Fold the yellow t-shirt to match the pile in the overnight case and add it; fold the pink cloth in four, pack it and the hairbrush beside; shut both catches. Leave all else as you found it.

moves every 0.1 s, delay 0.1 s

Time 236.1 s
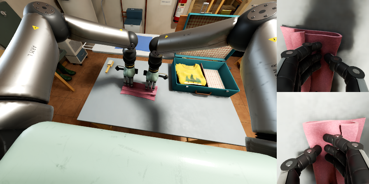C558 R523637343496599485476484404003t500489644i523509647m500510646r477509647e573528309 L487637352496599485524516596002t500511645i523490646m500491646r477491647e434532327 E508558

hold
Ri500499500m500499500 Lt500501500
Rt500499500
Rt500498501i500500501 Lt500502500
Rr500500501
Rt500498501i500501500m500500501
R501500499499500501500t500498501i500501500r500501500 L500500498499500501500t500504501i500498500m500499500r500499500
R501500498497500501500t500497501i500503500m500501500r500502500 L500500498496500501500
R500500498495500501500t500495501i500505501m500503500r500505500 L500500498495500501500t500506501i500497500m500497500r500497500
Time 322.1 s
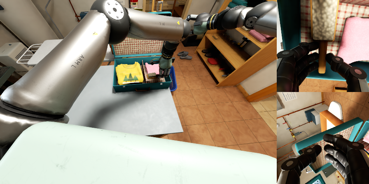C558 R567566401446545571506586450003t500488645i523510647m500510647r477510647e626524275 L542621360500600500488500599011t500514644i523484646m500485646r477486646e482528317 E508558

hold
hold
L499501499
L499504499t500487494m500506498
L498505499
L498504499
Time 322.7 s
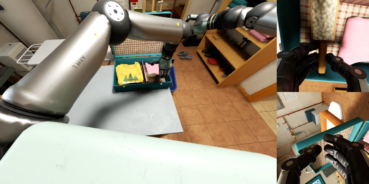C558 R567566401446545571506586450003t500488645i523510647m500510647r477510647e626524275 L542623360500600500487500599011t500514644i523484647m500485646r477486646e482528317 E508558

L498504499
L499505498
L499505498
L498504498
L498504499
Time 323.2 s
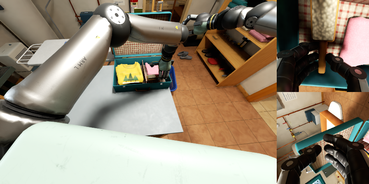C558 R567566401446545571506586450003t500488645i523510647m500510647r477510647e626524275 L542626360500600500487500599011t500514644i523484647m500485646r477486646e482530317 E508558

L498504499
L498505499
L498505498
L499504498
L499504499
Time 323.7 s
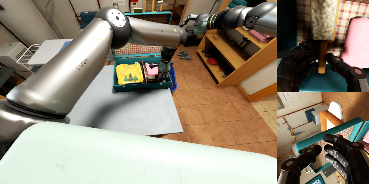C558 R567566401446545571506586450003t500488645i523510647m500510647r477510647e626524275 L542629360500600500487500599011t500514644i523484647m500485646r477486646e482532318 E508558

L498505499
L498505499
L498504499
L499504498
L499504498
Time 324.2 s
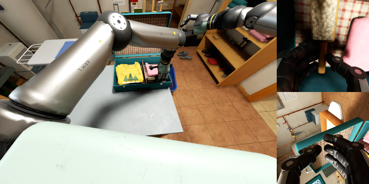C558 R567566401446545571506586450003t500488645i523510647m500510647r477510647e626524275 L542632360500600500487500599011t500514644i523484647m500485646r477486646e483534318 E508558

L498505498
L498505499
L498504499
L499502499
L499501499
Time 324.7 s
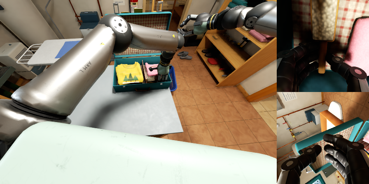C558 R567566401446545571506586450003t500488645i523510647m500510647r477510647e626524275 L542635360500600500487500599011t500514644i523484647m500485646r477486646e483536318 E508558

L498501498
L498501498
L498501499
L499501499
L499501499
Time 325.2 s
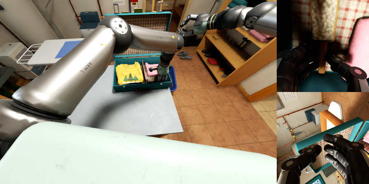C558 R567566401446545571506586450003t500488645i523510647m500510647r477510647e626525275 L542636360500600500487500599011t500514644i523484647m500485646r477486646e483537318 E508558

L499502499
hold
L498501498
L498501498
L498502498
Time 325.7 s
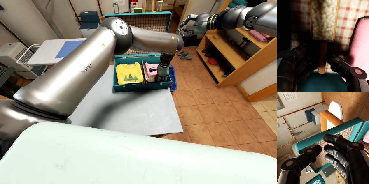C558 R567566401446545571506586450003t500488645i523510647m500510647r477510647e626525275 L542637360500600500487500599011t500514644i523484647m500485646r477486646e483537318 E508558

L499501499
L499501499
L499502499
L499499499
hold
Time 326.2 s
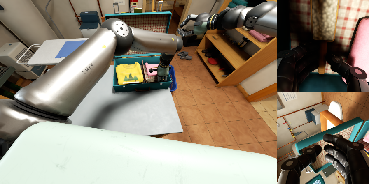C558 R567566401446545571506586450003t500488645i523510647m500510647r477510647e627525275 L542638360500600500487500599011t500514644i523484646m500485646r477486646e484538319 E508558

hold
L498499498
hold
hold
Lt500490495m500506498r500506498
Lt500496498i500502499m500502499r500502499
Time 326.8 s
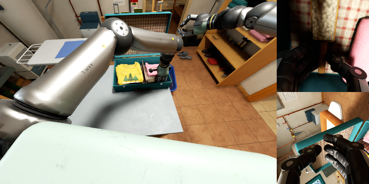C558 R567566401446545571506586450003t500488645i523510647m500510647r477510647e626524275 L542638360500600500487500599011t500514644i523484646m500485646r477486646e484538318 E508558

Lt500501500i500499500m500499500r500499500
hold
Li500499500m500499500r500499500
Lt500501500i500499500m500499500r500499500
Lt500502500i500497500m500498500r500498500
Lt500507500i500494500m500495500r500494500
Lt500508500i500495500m500495500
